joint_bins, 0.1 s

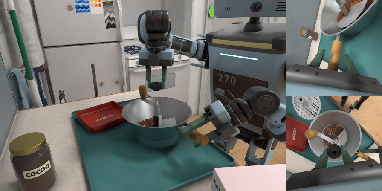R joints 116 11 -82 67 -81 105 -162, 519 -49 211, 1 1 -100, -65 76 0, 39. L joints 54 38 -33 118 -128 70 -61, 534 142 103, 64 -52 -57, -60 12 -79, 60. Torso joints 503. Base. Camera 924 477 439, -51 -77 -37, -83 56 -3

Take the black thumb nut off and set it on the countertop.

134 135 123 133 134 127 150 1 127 128 128 128 128 128 128 140 128 128 128 128
